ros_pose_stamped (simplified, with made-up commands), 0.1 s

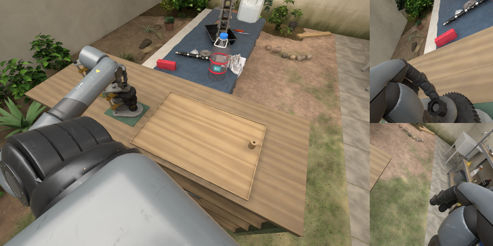R 486 -381 331, 0 0 -100, 100 0 0, 96, tips 17 -13 122, 29 106 123, 6 107 125, -18 107 121. L 345 685 209, 0 0 -100, -72 -69 0, 12, tips 17 -25 123, 25 -64 124, 6 -44 73, -13 -40 65. Base. Head 43 54. Camera 103 49 721, 43 40 -81, 68 -73 0
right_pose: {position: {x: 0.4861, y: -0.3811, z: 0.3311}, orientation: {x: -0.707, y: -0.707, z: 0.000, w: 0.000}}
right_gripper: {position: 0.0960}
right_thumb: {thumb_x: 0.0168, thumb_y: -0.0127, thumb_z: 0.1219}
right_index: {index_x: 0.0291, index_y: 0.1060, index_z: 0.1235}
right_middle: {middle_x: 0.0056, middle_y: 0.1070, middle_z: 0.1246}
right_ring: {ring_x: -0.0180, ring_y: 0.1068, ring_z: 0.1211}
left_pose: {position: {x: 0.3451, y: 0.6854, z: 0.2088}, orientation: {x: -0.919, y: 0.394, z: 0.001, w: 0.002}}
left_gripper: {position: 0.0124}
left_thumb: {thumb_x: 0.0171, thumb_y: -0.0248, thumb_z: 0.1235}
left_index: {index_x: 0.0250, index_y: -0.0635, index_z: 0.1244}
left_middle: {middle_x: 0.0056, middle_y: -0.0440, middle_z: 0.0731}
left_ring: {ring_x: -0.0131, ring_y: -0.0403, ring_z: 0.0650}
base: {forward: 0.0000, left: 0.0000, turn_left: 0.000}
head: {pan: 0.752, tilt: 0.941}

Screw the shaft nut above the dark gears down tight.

right_pose: {position: {x: 0.4864, y: -0.3801, z: 0.3314}, orientation: {x: -0.707, y: -0.707, z: 0.000, w: 0.000}}
left_pose: {position: {x: 0.3484, y: 0.6878, z: 0.2089}, orientation: {x: -0.806, y: 0.592, z: -0.005, w: 0.001}}
left_gripper: {position: 0.0000}
left_thumb: {thumb_x: 0.0181, thumb_y: -0.0413, thumb_z: 0.1197}
left_index: {index_x: 0.0240, index_y: -0.0497, index_z: 0.1198}
left_middle: {middle_x: 0.0056, middle_y: -0.0440, middle_z: 0.0702}
left_ring: {ring_x: -0.0131, ring_y: -0.0403, ring_z: 0.0622}
